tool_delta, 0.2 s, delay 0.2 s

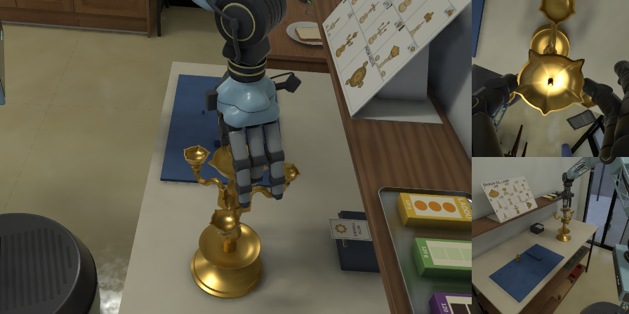R 53 579 678, 2 100 0, 38 0 -93, 87, tips 0 -57 176, 30 95 176, 0 53 178, -30 95 176. Camera 906, 5 65 76, 100 -8 0

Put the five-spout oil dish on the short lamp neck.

R500500499500500500503t500499500i500500500m500502500r500501500
